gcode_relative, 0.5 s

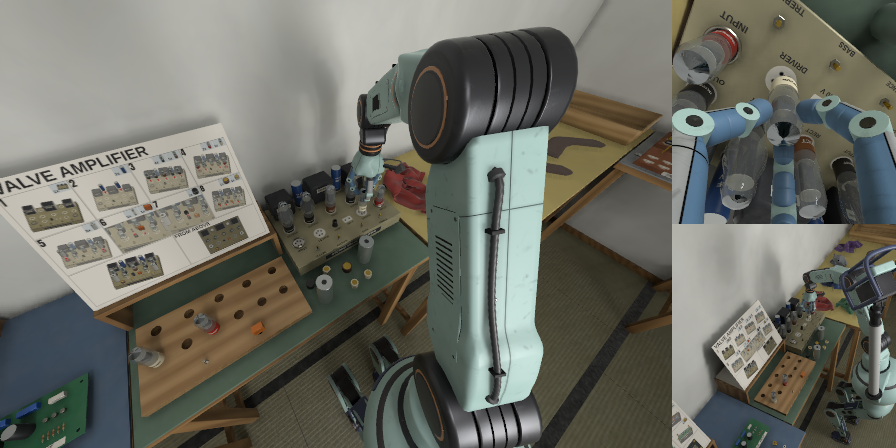R 450 -186 146, -2 1 -100, -10 100 1, 23, tips 0 -19 145, 16 10 146, -19 10 145. Base. Camera 44 169 629, 55 -34 -77, -52 -85 0

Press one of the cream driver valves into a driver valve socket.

G91 G1 X0.3 Y-1.3 Z-1.8 A-0.2 B-0.4 C0.3 S8.6
M100 (thumb) 0.0 -6.0 5.0
M100 (index) 7.0 4.0 9.0
M100 (middle) -7.0 4.0 8.0
